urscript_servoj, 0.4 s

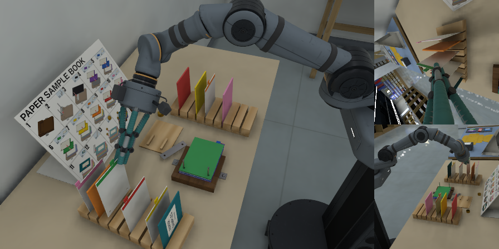R joints -20 22 60 62 36 69 -62, 751 238 195, 21 69 -69, 25 -72 -65, 6. Torso joints 851. Base. Camera 514 709 832, 9 -69 -72, -99 -13 0
servoj([-0.3476, 0.3923, 1.0425, 1.0897, 0.6328, 1.2061, -1.0844])
rq_move(244)
set_torso([0.851])
set_base([0.000, 0.000, 0.0000])

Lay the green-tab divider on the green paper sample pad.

servoj([-0.2937, 0.5729, 0.9331, 1.2855, 0.7733, 1.5321, -1.4961])
rq_move(255)
set_torso([0.850])
set_base([0.000, 0.000, -0.0001])
